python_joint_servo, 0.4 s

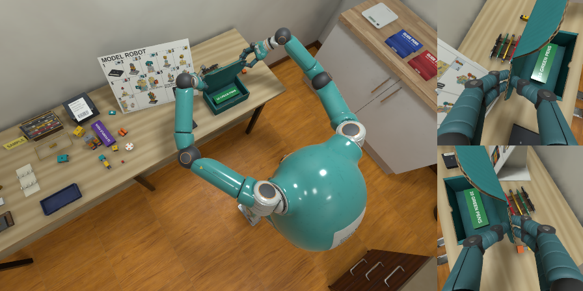R joints 94 49 -26 74 80 -82 53, 700 -130 948, 36 54 -76, 92 -35 18, 0, tips 0 -8 145, 12 7 146, -12 8 147. L joints 101 53 -41 70 90 -75 50, 706 117 948, 33 -54 -77, -93 -31 -18, 0, tips 0 8 146, 12 -7 146, -12 -8 147. Torso joints 353. Base. Camera 135 477 1877, 25 -25 -94, -56 -83 7
right.servo_j([1.639, 0.863, -0.454, 1.297, 1.390, -1.434, 0.923])
right.gripper.move(0.000)
right.move_thumb(0.000, -0.008, 0.145)
right.move_index(0.012, 0.007, 0.146)
right.move_middle(-0.012, 0.008, 0.147)
left.servo_j([1.765, 0.929, -0.715, 1.227, 1.575, -1.308, 0.879])
left.gripper.move(0.000)
left.move_thumb(0.000, 0.008, 0.146)
left.move_index(0.012, -0.007, 0.146)
left.move_middle(-0.012, -0.008, 0.147)
torso.move(0.353)
base.move(0.000, 0.000, 0.000)

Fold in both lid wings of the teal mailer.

right.servo_j([1.620, 0.877, -0.469, 1.451, 1.267, -1.461, 1.414])
right.move_thumb(0.000, 0.002, 0.141)
right.move_index(0.012, 0.001, 0.143)
right.move_middle(-0.012, -0.003, 0.142)
left.servo_j([1.758, 0.966, -0.743, 1.388, 1.458, -1.300, 1.386])
left.move_thumb(0.000, -0.004, 0.140)
left.move_index(0.012, -0.002, 0.144)
left.move_middle(-0.012, 0.004, 0.142)
